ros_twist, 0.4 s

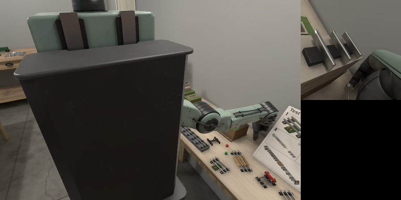R 42 -804 31, -8 -4 -100, 46 -89 0, 24, tips 20 26 149, 20 85 150, 8 53 77, -13 51 68. Base. Camera -360 59 692, 78 -38 -50, -44 -90 -1

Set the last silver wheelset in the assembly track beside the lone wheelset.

twist: {linear: {x: 0.026, y: 0.020, z: 0.179}, angular: {x: 0.01, y: 0.01, z: -0.05}}
gripper: {position: 0.009}
thumb: {thumb_x: 0.000, thumb_y: -0.007, thumb_z: 0.000}
index: {index_x: 0.000, index_y: 0.005, index_z: 0.000}
middle: {middle_x: 0.000, middle_y: 0.000, middle_z: 0.007}
ring: {ring_x: 0.000, ring_y: -0.003, ring_z: 0.010}
cmd_vel: {linear: {x: 0.000, y: 0.000}, angular: {z: 0.000}}
